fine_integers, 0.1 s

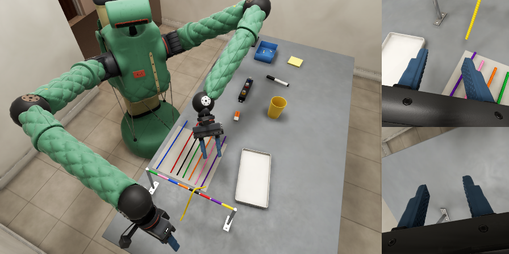R 1049 -296 944, 47 17 -87, -76 -42 -50, 48. L 855 -9 940, 79 -27 -56, -52 -77 -36, 48. Camera 1195 -302 1728, -51 30 -81, 50 87 0
104935,-29594,94366,-23139,13898,-4579,4764,85493,-938,94040,-25175,10357,-14448,4804

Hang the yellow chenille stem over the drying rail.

done
